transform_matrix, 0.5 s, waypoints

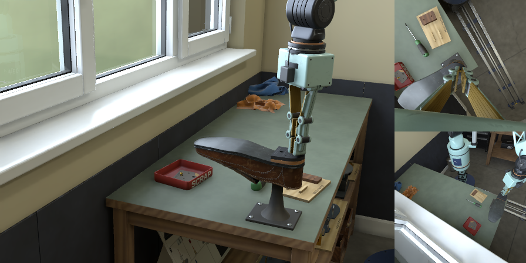R 592 602 994, 1 0 -100, -55 83 0, 7. Base. Camera 691 1876 1429, 12 -94 -31, -99 -13 2
matrix: -0.835 -0.551 0.006 0.592 -0.551 0.835 0.004 0.602 -0.007 0.000 -1.000 0.994; gripper: 0.007
base: 0.000 0.000 0.000

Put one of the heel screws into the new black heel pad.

matrix: -0.983 0.186 0.000 0.592 0.186 0.983 0.007 0.601 0.001 0.007 -1.000 0.993; gripper: 0.000
